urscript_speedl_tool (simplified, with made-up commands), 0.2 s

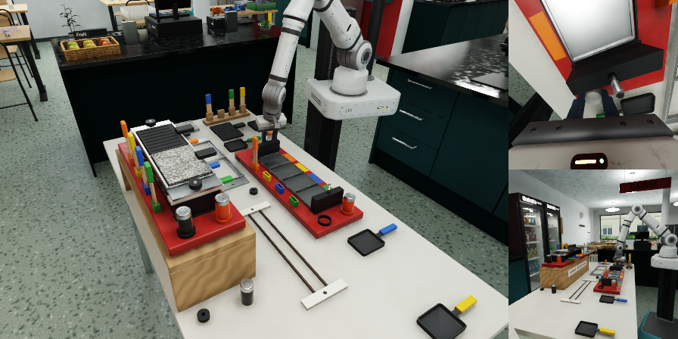R 58 661 1185, -5 98 20, -97 0 -26, 30. Base. Camera 719, 0 56 83, 100 0 0

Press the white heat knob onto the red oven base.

speedl(in_tool([0.002, -0.003, 0.022, 0.00, 0.00, 0.00]), a=5)
rq_move(254)
set_base([0.000, 0.000, 0.00])
